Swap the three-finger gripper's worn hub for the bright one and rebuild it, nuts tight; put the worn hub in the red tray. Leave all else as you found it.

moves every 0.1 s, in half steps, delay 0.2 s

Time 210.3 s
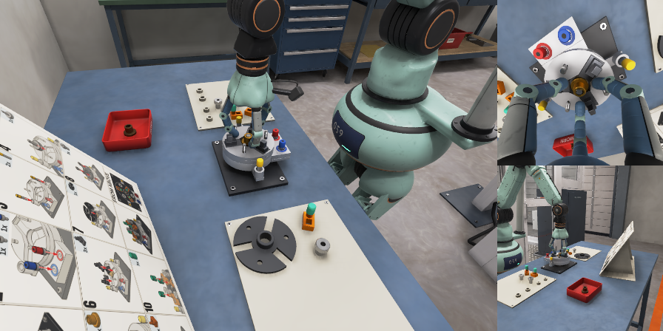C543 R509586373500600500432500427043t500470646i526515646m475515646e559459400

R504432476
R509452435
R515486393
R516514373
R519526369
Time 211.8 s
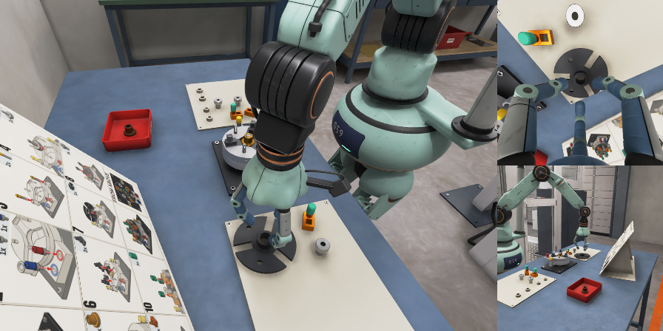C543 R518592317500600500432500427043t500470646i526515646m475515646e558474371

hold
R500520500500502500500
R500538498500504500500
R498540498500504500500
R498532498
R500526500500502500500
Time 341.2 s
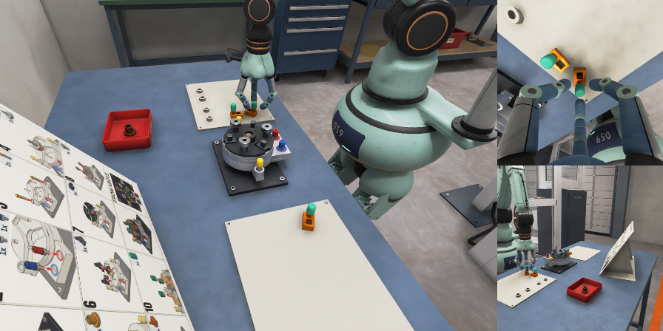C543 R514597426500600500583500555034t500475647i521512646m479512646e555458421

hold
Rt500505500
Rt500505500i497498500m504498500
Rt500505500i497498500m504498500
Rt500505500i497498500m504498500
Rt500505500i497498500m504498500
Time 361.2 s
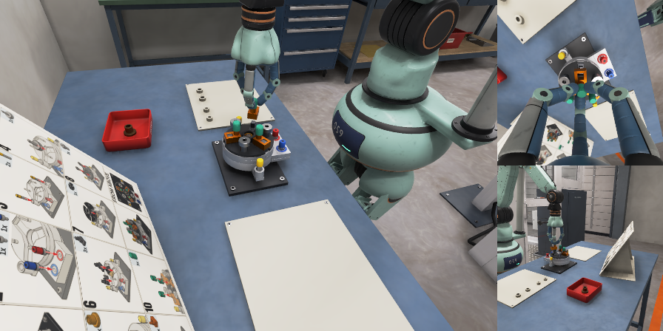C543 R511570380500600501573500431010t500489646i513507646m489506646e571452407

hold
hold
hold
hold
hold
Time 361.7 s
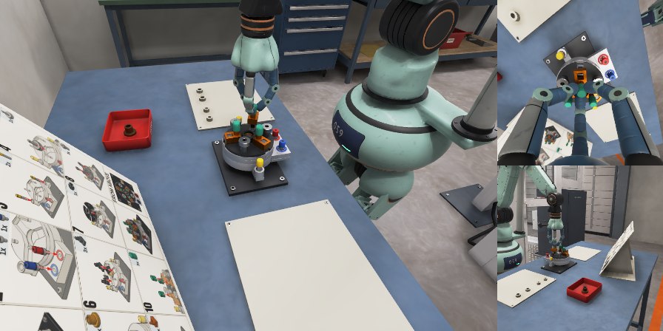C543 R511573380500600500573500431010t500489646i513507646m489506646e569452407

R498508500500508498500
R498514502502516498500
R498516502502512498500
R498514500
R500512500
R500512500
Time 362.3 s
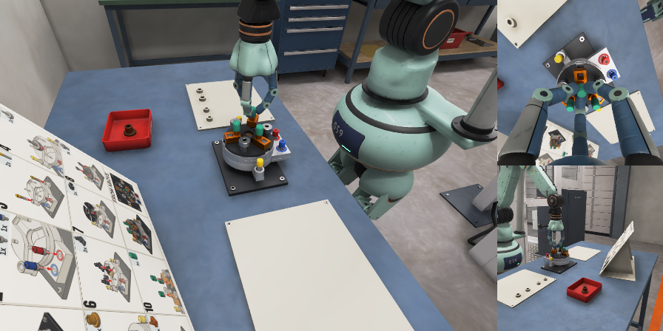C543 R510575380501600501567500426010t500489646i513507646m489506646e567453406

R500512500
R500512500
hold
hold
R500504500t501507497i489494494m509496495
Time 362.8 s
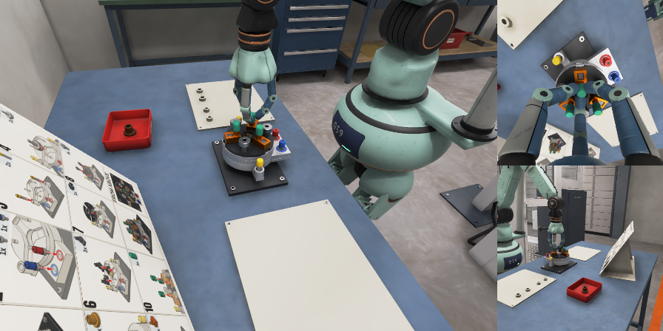C543 R510578380501600501567500426010t500489646i513507646m490506646e565455405

Rt500502499i496498498m503498498
R500502500t500499500i501500500m499500500
Rt500497500i503501500m497501500
Rt500495500i504502500m496502500
Rt500488500i509505500m490506500
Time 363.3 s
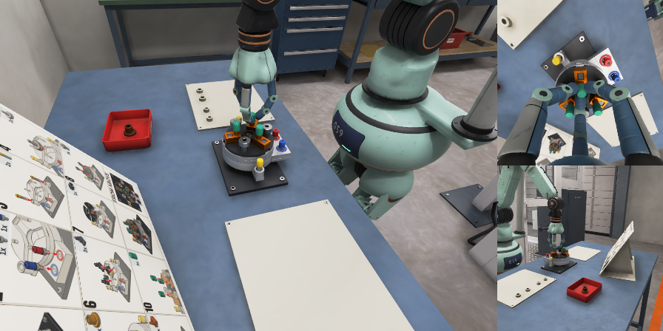C543 R510578380501600501567500426012t500488646i514508646m488507646e565455405

Ri508505500m492505500
Rt500493500i503502500
hold
hold
hold
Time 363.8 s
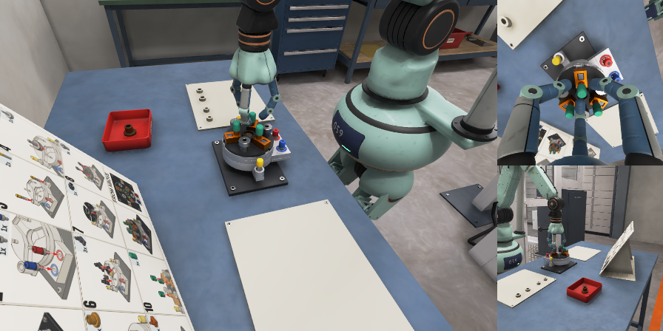C543 R510579380501600501567500426033t500476646i522512646m479512646e565455405

hold
R500498500
R500488500
R500476500
R500472500
R500470500
R502462500
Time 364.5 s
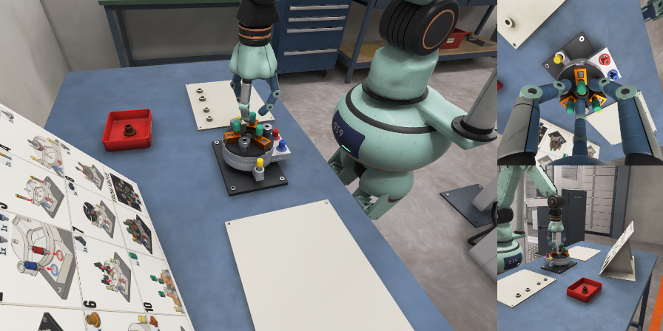C543 R510575380501600501567500426032t500476646i521512646m479512646e567454406

R508452503
R529444509
R554440517
R579454526
R588476530
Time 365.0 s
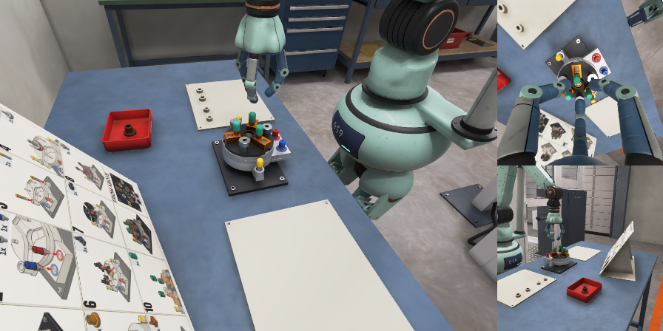C543 R514563382501600501567500426032t500476646i521512646m479512646e575450409

R573490525
R554494517
R527498509
R508500503
hold
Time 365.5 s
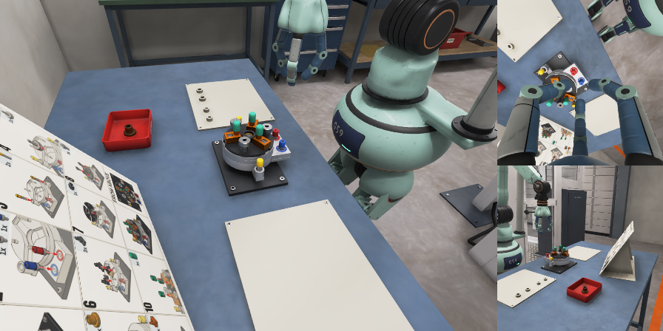C543 R533557388501600501567500426032t500476646i521512646m479512646e596445418

hold
hold
hold
hold
hold
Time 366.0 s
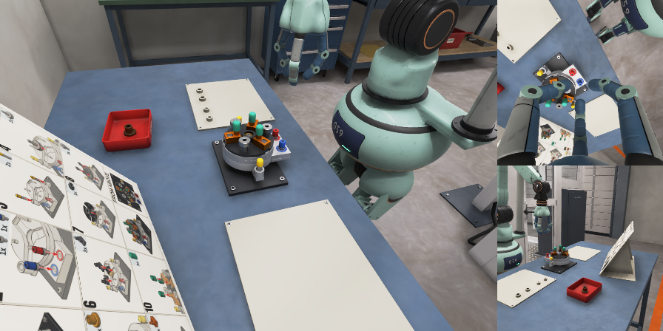C543 R533557388501600501567500426032t500476646i521512646m479512646e596445419

hold
hold
hold
hold
hold
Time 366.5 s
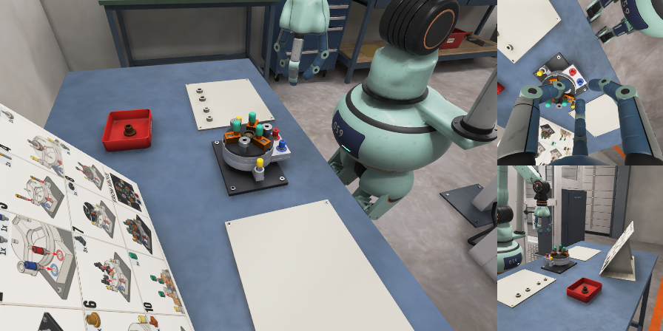C543 R533557388501600501567500426032t500476646i521512646m479512646e596445419

done
